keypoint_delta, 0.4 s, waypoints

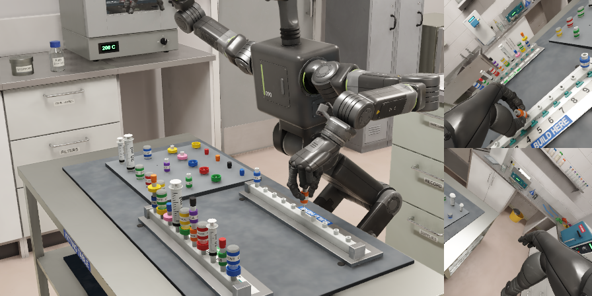R -269 260 2210, 0 100 0, -87 0 -50, 96, tips 15 -12 123, 21 106 124, 4 106 125, -13 107 122, -28 104 102. L 175 584 1327, -4 100 0, 93 4 37, 9, tips 14 -31 124, 24 -54 125, 6 -55 124, -10 -43 56, -22 -42 51. Base. Camera 1534, -1 33 94, 100 2 0

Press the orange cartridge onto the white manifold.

R500500500 L492505498502498498518501505t501482494i498510496m500509495r500500500l500500500 B500500500
